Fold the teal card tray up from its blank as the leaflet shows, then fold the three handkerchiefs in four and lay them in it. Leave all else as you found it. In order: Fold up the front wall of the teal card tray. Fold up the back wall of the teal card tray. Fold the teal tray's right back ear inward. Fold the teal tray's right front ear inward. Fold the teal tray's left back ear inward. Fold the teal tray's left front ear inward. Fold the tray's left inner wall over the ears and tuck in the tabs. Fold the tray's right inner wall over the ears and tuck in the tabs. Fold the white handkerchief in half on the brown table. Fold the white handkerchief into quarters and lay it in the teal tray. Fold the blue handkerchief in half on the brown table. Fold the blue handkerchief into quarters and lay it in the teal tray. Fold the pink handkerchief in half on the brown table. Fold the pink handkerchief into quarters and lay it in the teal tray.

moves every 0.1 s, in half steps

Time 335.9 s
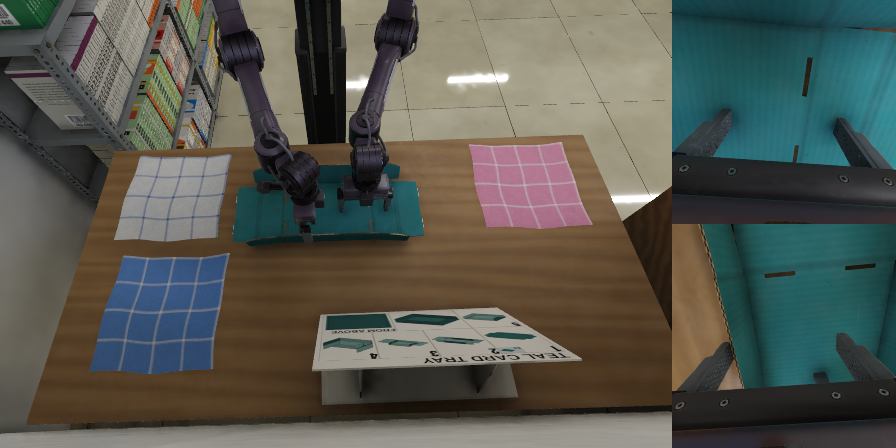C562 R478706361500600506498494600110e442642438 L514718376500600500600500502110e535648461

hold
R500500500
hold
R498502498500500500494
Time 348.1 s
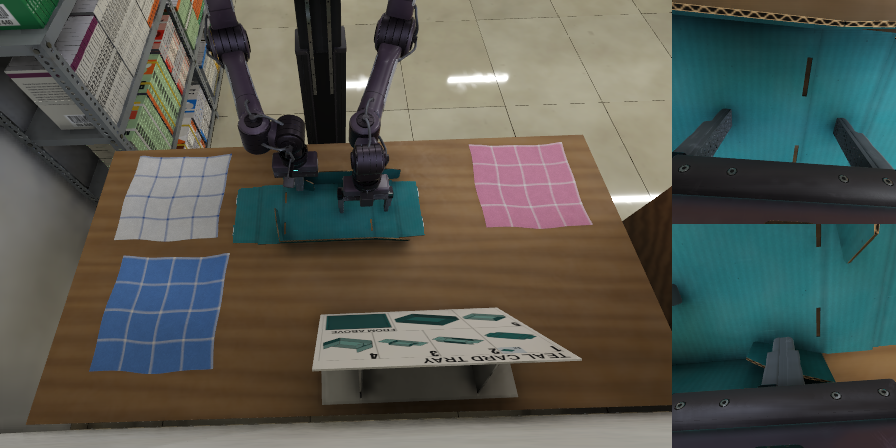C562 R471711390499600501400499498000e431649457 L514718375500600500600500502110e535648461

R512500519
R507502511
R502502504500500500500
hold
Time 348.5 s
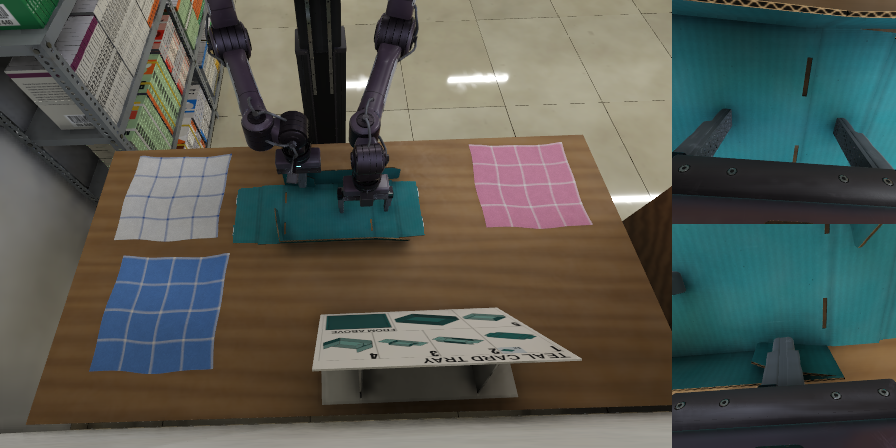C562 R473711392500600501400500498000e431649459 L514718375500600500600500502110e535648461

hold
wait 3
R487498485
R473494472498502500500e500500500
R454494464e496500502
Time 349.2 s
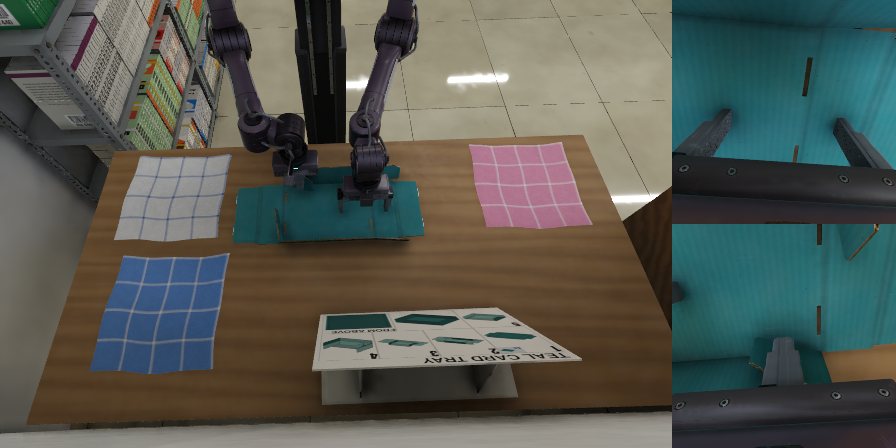C562 R471711390500600500400500498000e431649459 L514718375500600500600500502110e535648461

R440498465
R432498478
R429500497e492504523
R441500510e495504533
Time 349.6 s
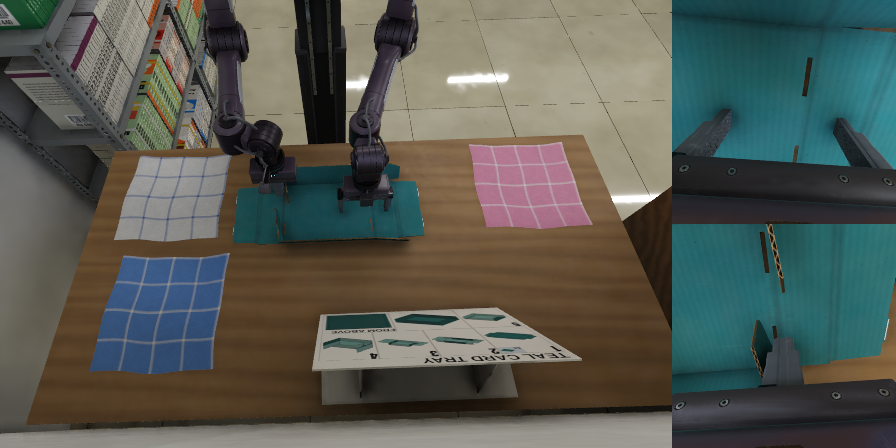C562 R456711385500600500400500498000e430649461 L514718375500600500600500502110e535648461

R457500510e496502524
R476502482e495498494
R490504455e492494461
R497502442
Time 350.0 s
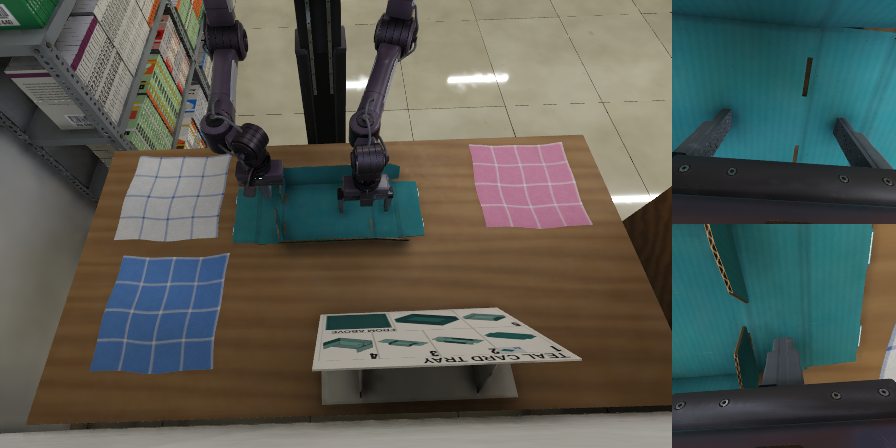C562 R449711382500600500400500498000e428649460 L514718375500600500600500502110e535648461

R497502448 L501522506
R497502472
R501500492 L501520506
hold
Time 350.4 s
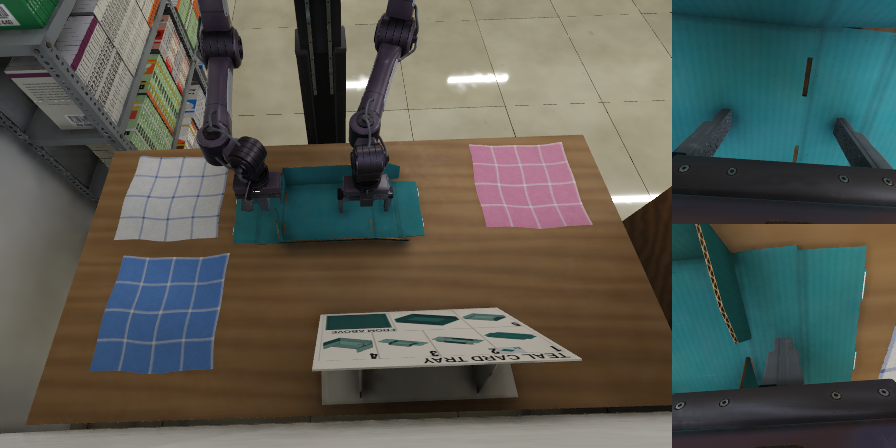C562 R449711374500600500400500498000e427648453 L514718375500600500600500502110e535648461

hold
hold
hold
R500488500
R500472500500500498510
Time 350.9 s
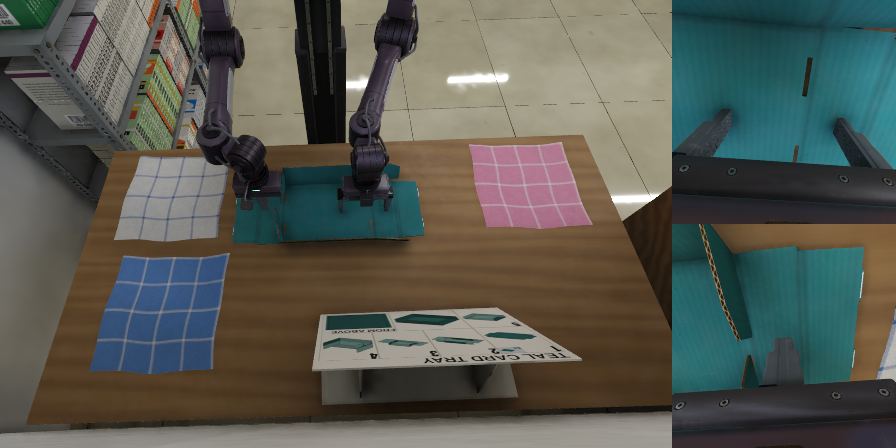C562 R449710374500600500400500499000e428648453 L514718375500600500600500502110e535648461

R502462500500500498507
R502458500502500500516
R502462500
R506472499500500500540
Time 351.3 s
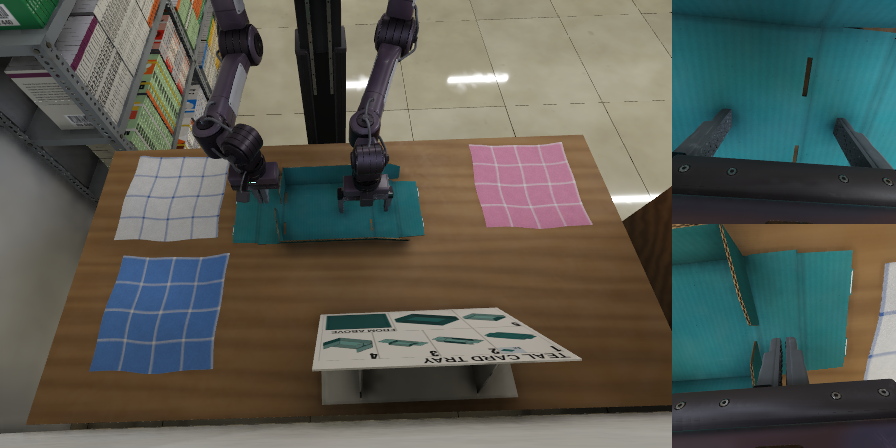C562 R449701374501600500400501498004e439648454 L514718375500600500600500502110e535648461

R520480500500500500540
R534486501500500502540
R542492502500500502540
R544498502500500500540
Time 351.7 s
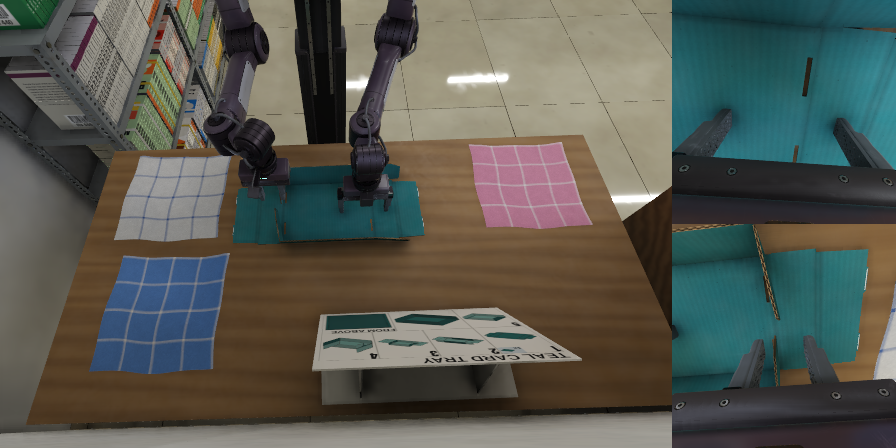C562 R457698375500600500400500499048e443647454 L514718375500600500600500502110e535648461

R540502500500500500540
R532504501500500500540
R524506502500500498540
R518506500
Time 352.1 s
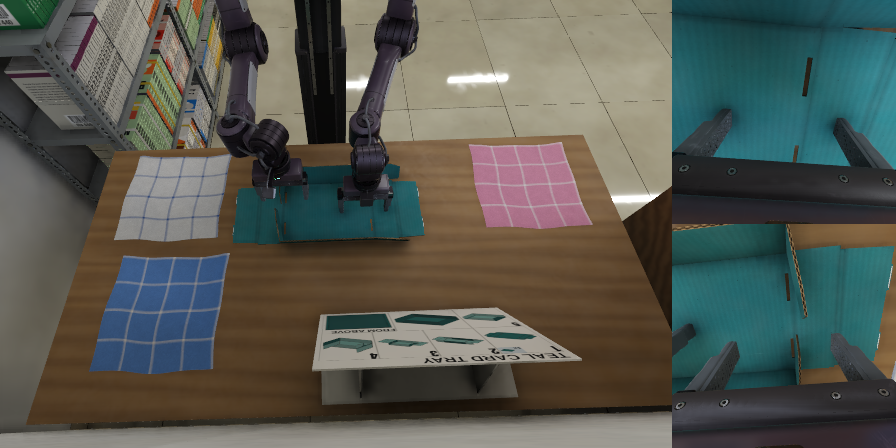C562 R463699375501600500400501499106e442647453 L514718375500600500600500502110e535648461

R510504499500500500500
hold
hold
R500522500
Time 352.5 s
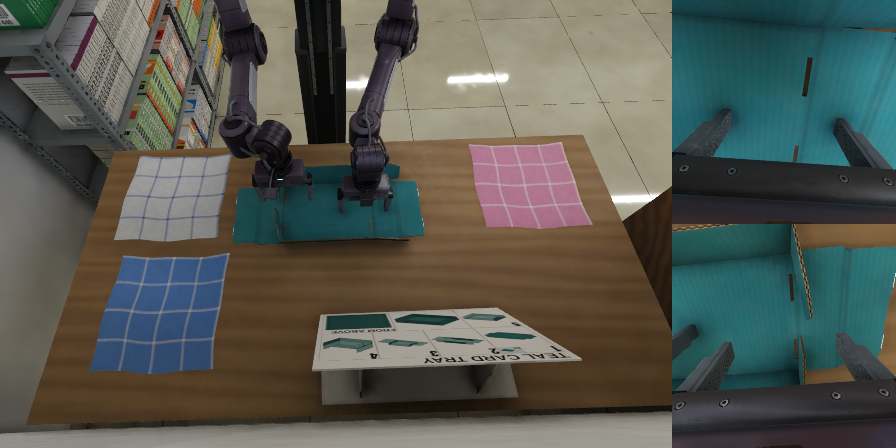C562 R464700375500600500400500499110e442647452 L514718375500600500600500502110e535648461

R500544500
R498554500
R500552500e453498488
R500552500
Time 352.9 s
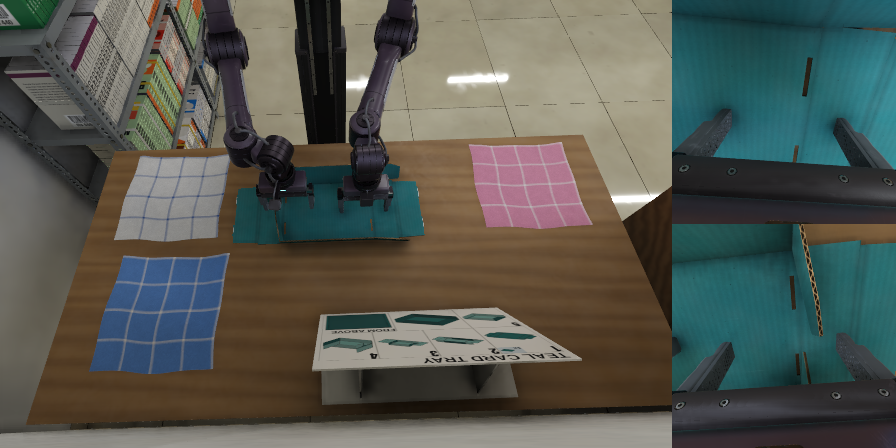C562 R464711374500600500400500499110e431647449 L514718375500600500600500502110e535648461

R500548502500498500500
R498530502
hold
hold
hold
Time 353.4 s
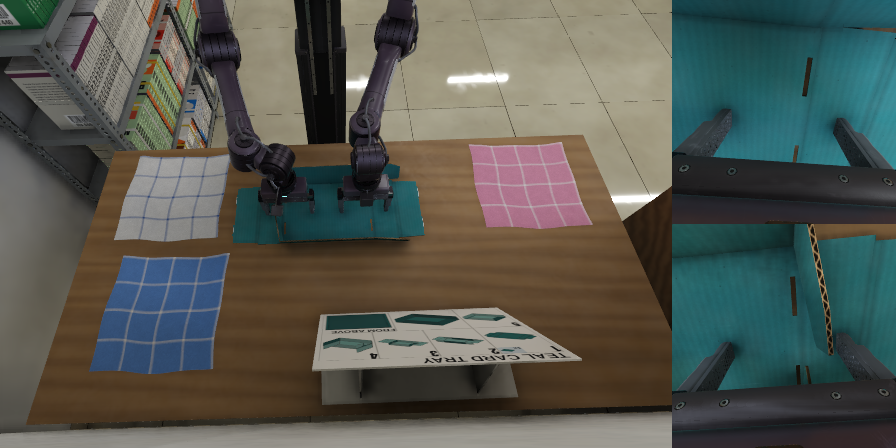C562 R464717375500600500400500498110e426646448 L514718375500600500600500502110e535648461

R502500500
R502506500
R500510500
R498508500
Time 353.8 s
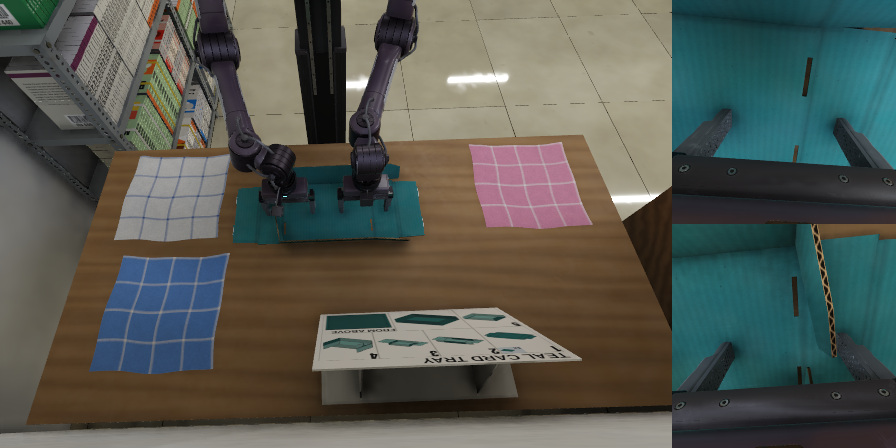C562 R464718375500600500400500498110e426646447 L514718375500600499600500502110e535648461

R498510500
R498512500
R498514500 L501522506
hold
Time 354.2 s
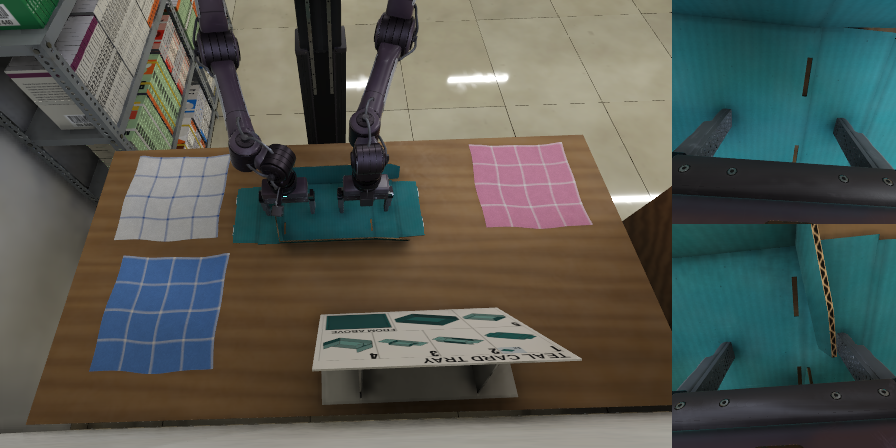C562 R464718375500600500400500498110e426646447 L514718375500600499600500502110e535648461

hold
hold
L502488502502504500500
L502474502502512500488
R498512500 L504460496500522500500
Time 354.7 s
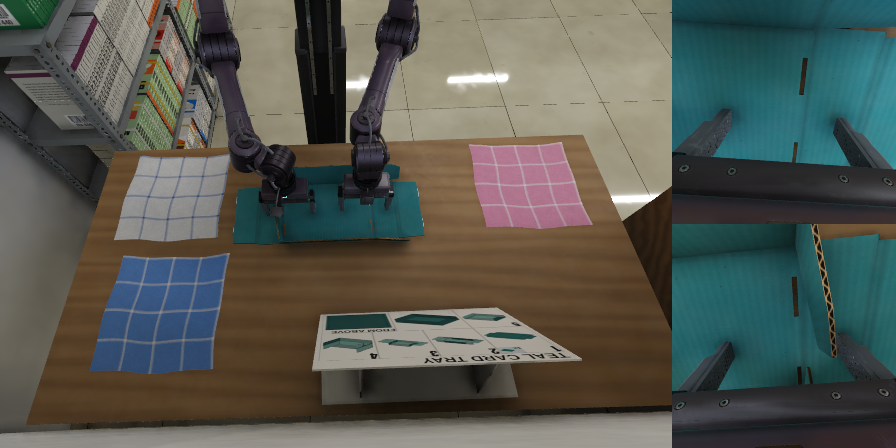C562 R464718374500600500400500498110e426646447 L515715375500600500600500498110e536648461

R498512502 L509456493502530500470
L514458483502534500500
R498510502 L520466474500536500461
L523474470500536500500
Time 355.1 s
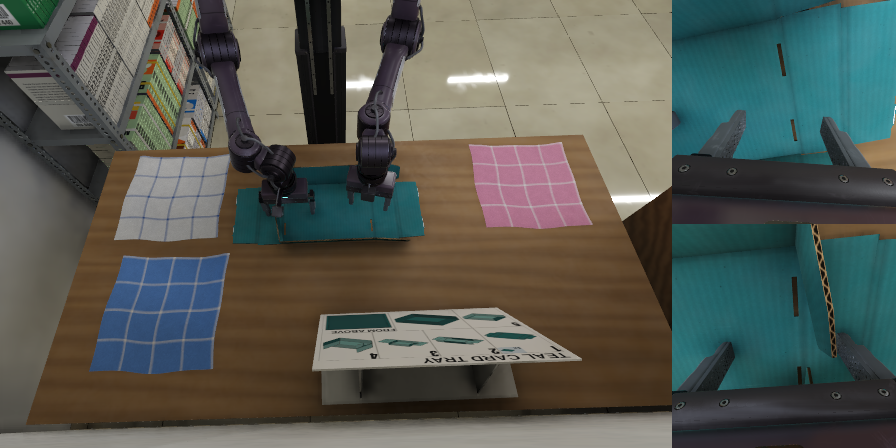C562 R464718374500600500400500498110e426646447 L518707372500600501596500473073e539648459

R498512502 L527478467500536500472
L525484468500536500500
L525490468500536500486
L523496470500534500500
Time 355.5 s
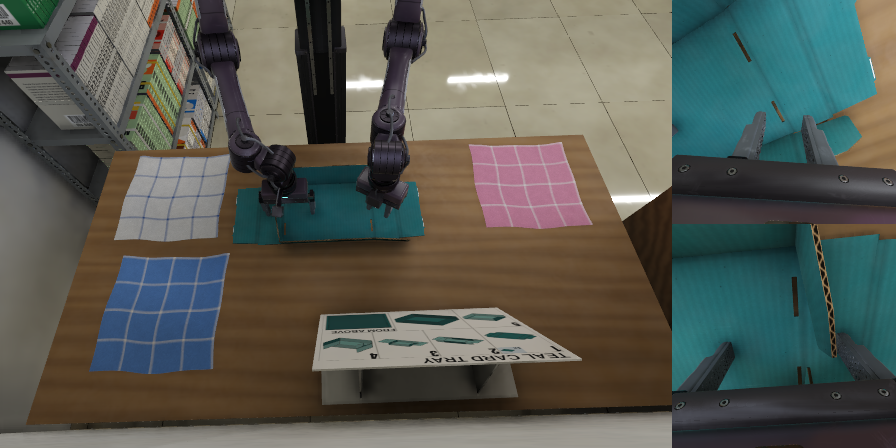C562 R464718374500600500400500498110e426646447 L523703365501600501587500450038e539646453

L523498470500534500490
L521500468500536500500
L521500468500536500490
L523500468498536500500
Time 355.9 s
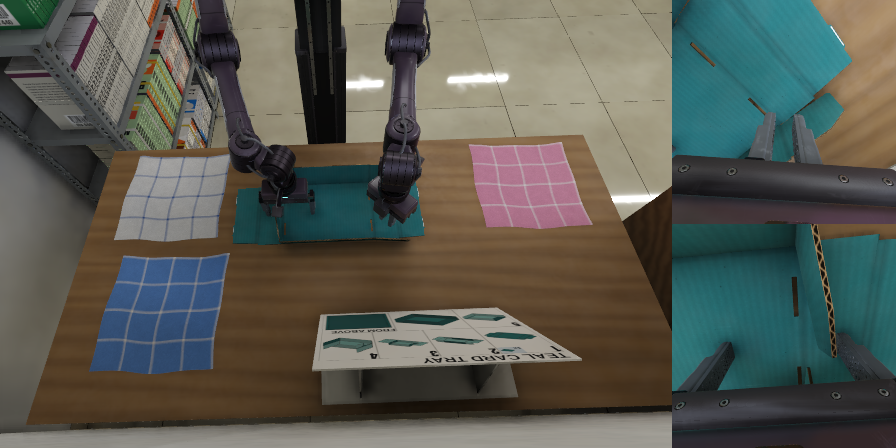C562 R464718374500600500400500498110e426646447 L528703358501600501570500428018e540644446

L523500466498536500493
L521500468500534500500
L519500468500534500495
L519500466500536500500
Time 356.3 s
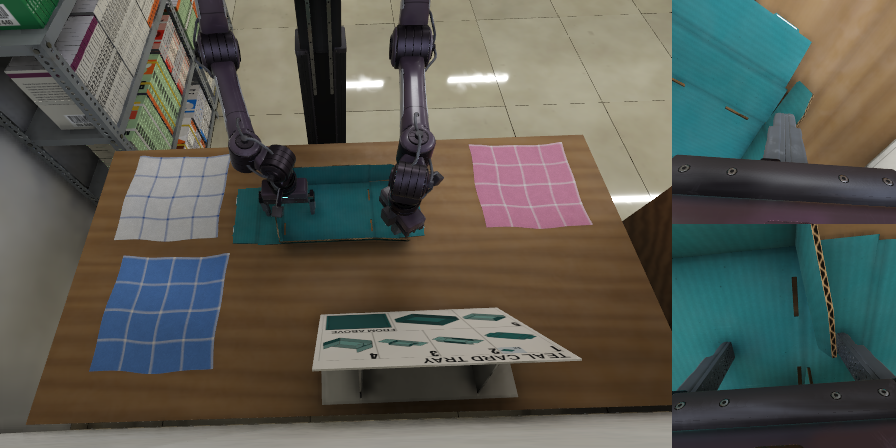C562 R464718374500600500400500498110e426646447 L533703350501600500545500410000e542641439

L517500466500536500500
L515506466500536500500
L515514470500534500500
L510524481498530500500
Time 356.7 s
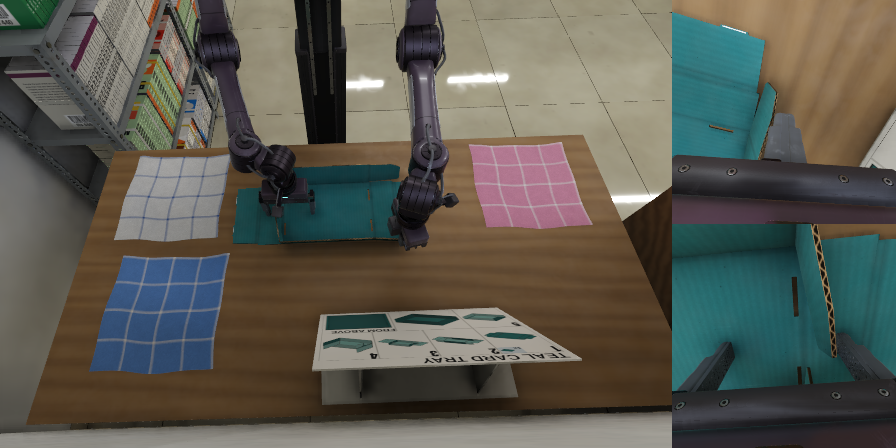C562 R464718374500600500400500498110e426646447 L537705342501600501518501402000e544635430

L503532492498524500500
L500540498500518500500
L500538498500512500500
L500524500
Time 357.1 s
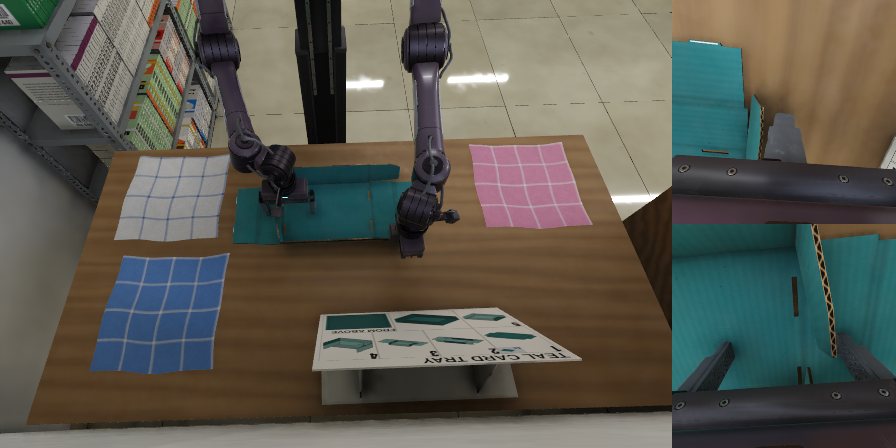C562 R464718374500600500400500498110e426646447 L537713341501600500503500400000e546632426

hold
hold
hold
L497492510
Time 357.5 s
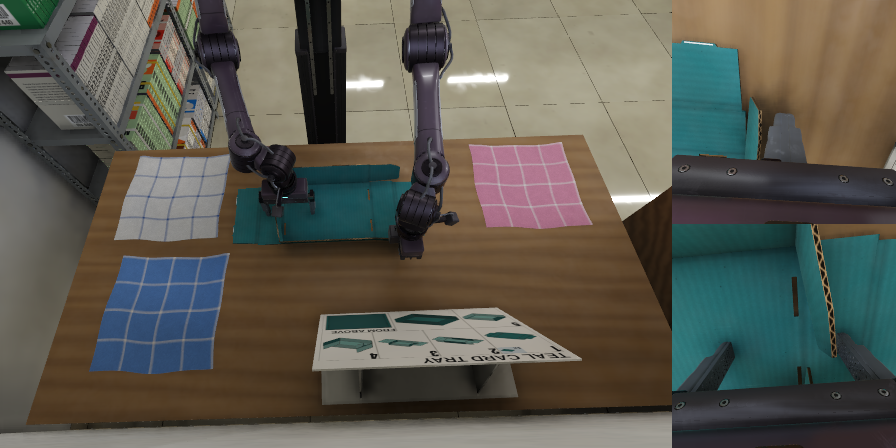C562 R464718374500600500400500498110e426646447 L537714341501600500503500400000e546632426

L494486523500502500500
L495490537
L496494545500500502500
L491498549500500502500
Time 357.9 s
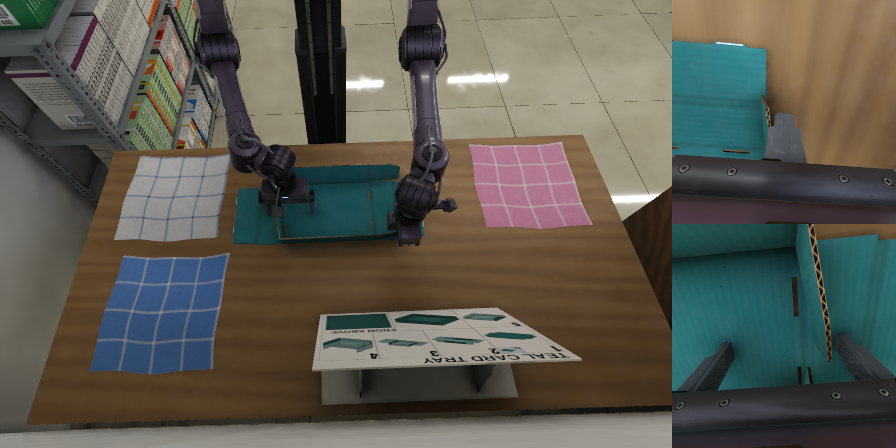C562 R464718374500600500400500498110e426646447 L536711349500600500502500400000e546638435

L483502550
L472504545
L464504540
L457504538
